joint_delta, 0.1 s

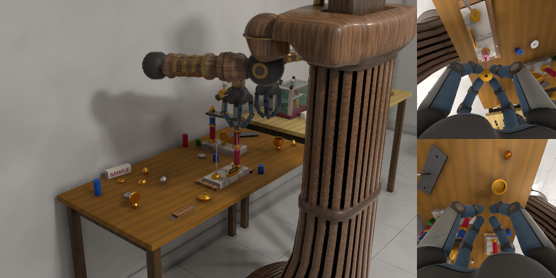R joints 80 82 -104 126 75 -84 -88, 505 -395 917, 0 0 -100, -72 69 0, 25, tips 0 -22 179, 22 0 179, 0 22 179, -22 0 179. L joints 17 86 -99 124 80 -85 -42, 446 -74 962, 2 -1 -100, 86 51 1, 30, tips 0 24 179, 26 0 179, 0 -25 178, -24 0 178. Torso joints 353. Base. Camera -878 1619 1713, 62 -70 -36, -75 -66 -1

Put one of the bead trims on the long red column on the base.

R500500500500500500500501t500500500i500500500m500501500r500500500 L500497496498495502499485t500497499i496501498m500505498r504500498 B500500500
